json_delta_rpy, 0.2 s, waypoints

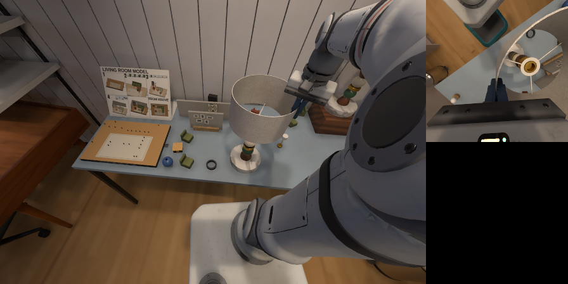R 360 -137 397, 1 0 -100, 61 79 1, 2. Base. Camera -2 146 752, 60 -3 -80, -6 -100 0

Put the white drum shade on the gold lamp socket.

{"arm": {"position": {"x": 0.0, "y": 0.0, "z": -15.0}, "rotation": {"roll": -0.1, "pitch": 0.2, "yaw": 0.5}, "grip": 0.00}, "base": {"forward": 0.2, "left": 0.0, "turn_left": 0.0}}
